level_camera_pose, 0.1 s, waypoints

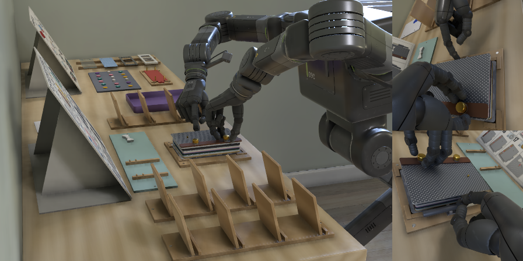R 19 515 1493, 27 95 -17, -46 -3 -89, 0, tips 32 78 94, 29 110 121, 5 40 64, -10 37 59, -22 38 55. L 74 482 1339, 1 100 0, 74 -1 -67, 23, tips 15 -29 124, 24 -65 126, 7 -68 127, -10 -40 66, -21 -39 60. Base. Camera 531, 0 33 94, 100 0 0
R505629623527595483454497411000t500500500i500500500m500500500r500500500l500500500 L519621585501600500574499433023t500500500i500500500m500500500r500500500l500500500 B500500500

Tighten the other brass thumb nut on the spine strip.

R505629624527595485454499411000i497495502r500500501 L518621585500600500598500479010t500501500m500504498
